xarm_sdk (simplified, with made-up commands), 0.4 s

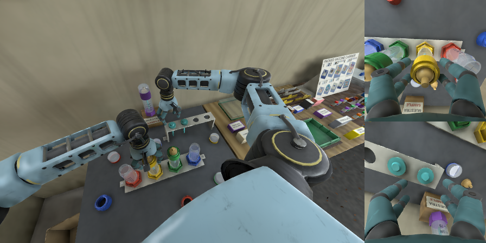R 495 -276 157, 0 0 -100, 0 100 0, 67, tips 19 -42 131, 19 41 131, -19 41 131, -19 -42 131. L 357 -77 156, 0 0 -100, 32 95 0, 54, tips 19 35 131, 19 -35 131, -19 -35 131, -19 35 131. Base. Camera 114 -51 630, 51 -41 -76, -63 -78 0
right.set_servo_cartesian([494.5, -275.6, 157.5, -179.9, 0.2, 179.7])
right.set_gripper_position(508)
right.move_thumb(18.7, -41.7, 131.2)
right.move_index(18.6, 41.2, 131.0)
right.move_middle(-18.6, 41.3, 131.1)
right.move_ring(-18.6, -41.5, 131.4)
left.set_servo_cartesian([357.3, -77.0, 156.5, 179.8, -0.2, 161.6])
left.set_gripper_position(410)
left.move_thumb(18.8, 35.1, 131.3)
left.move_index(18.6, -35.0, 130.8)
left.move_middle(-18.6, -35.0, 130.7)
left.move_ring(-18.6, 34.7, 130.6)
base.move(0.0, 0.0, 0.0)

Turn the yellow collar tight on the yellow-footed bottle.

right.set_gripper_position(512)
right.move_thumb(18.7, -41.6, 131.3)
right.move_index(18.6, 41.7, 131.6)
right.move_middle(-18.6, 41.2, 131.2)
right.move_ring(-18.6, -42.3, 131.3)
left.set_servo_cartesian([357.1, -77.0, 152.3, 179.9, 0.0, 137.4])
left.set_gripper_position(176)
left.move_thumb(18.8, 21.9, 129.5)
left.move_index(18.6, -18.4, 128.7)
left.move_middle(-18.6, -18.5, 128.6)
left.move_ring(-18.6, 18.1, 128.5)
base.move(0.1, 0.1, 0.0)
